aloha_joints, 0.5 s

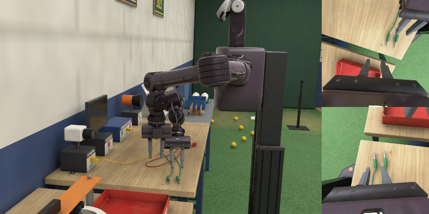R joints 73 3 -104 100 -48 -16 80, 293 190 56, -6 48 -88, 99 12 0, 30. L joints 107 72 -117 124 -78 -2 58, 371 304 133, 0 0 -100, -99 -15 1, 31. Torso joints 754. Base. Camera 252 1592 558, 8 -98 -18, -100 -8 2
[1.871, 1.262, -2.046, 2.156, -1.364, -0.026, 1.017, 0.28, 1.276, 0.061, -1.809, 1.739, -0.841, -0.288, 1.391, 0.27, 0.754, 0.000, 0.000, 0.000]

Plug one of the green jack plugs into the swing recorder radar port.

[1.871, 1.260, -2.046, 2.156, -1.364, -0.026, 1.019, 0.28, 1.204, -0.017, -1.859, 1.604, -0.777, -0.294, 1.314, 0.27, 0.754, 0.000, 0.000, 0.000]
